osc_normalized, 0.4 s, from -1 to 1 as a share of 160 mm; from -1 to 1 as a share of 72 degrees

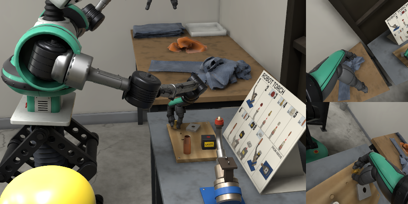R 457 115 42, -1 0 -100, -50 87 0, 11, tips 15 32 124, 24 59 125, 7 58 125, -10 40 61, -21 40 56. L 434 401 463, 0 0 -100, -100 0 0, 96, tips 15 12 123, 21 -106 124, 4 -106 125, -13 -107 122, -28 -104 102. Base. Camera 243 -1446 777, 7 92 -38, 100 -9 -2

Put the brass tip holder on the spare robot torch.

[0.036, -0.150, 0.426, 0.000, -0.002, -0.045, 1.00, 0.000, 0.000, 0.000, 0.000, 0.000, 0.000, 0.000, 0.000, 0.000, 0.001, 0.000, -0.015, -0.002, 0.009, -0.017, 0.000, 0.000, 0.000, 0.000, 0.000, 0.000, -1.00, 0.000, 0.000, 0.000, 0.000, 0.000, 0.000, 0.000, 0.000, 0.000, 0.000, 0.000, 0.000, 0.000, 0.000, 0.000, 0.000, 0.000, 0.000]
